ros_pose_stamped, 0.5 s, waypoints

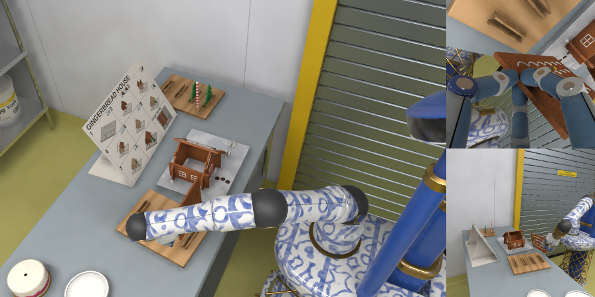R 512 180 163, -9 -56 -82, 13 -82 55, 4, tips 0 -11 145, 8 4 146, -9 4 146. Base. Camera 148 787 1313, 23 -63 -74, -93 -38 3
pose: {position: {x: 0.5119, y: 0.1800, z: 0.1626}, orientation: {x: 0.953, y: 0.050, z: -0.064, w: 0.293}}
gripper: {position: 0.0044}
thumb: {thumb_x: 0.0000, thumb_y: -0.0115, thumb_z: 0.1451}
index: {index_x: 0.0084, index_y: 0.0037, index_z: 0.1461}
middle: {middle_x: -0.0091, middle_y: 0.0042, middle_z: 0.1459}
base: {forward: 0.0000, left: 0.0000, turn_left: 0.000}

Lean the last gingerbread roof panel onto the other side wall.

pose: {position: {x: 0.5134, y: 0.1217, z: 0.1796}, orientation: {x: 0.944, y: 0.277, z: -0.105, w: 0.148}}
gripper: {position: 0.0000}
thumb: {thumb_x: 0.0000, thumb_y: -0.0009, thumb_z: 0.1396}
index: {index_x: -0.0110, index_y: -0.0047, index_z: 0.1336}
middle: {middle_x: 0.0100, middle_y: -0.0037, middle_z: 0.1339}
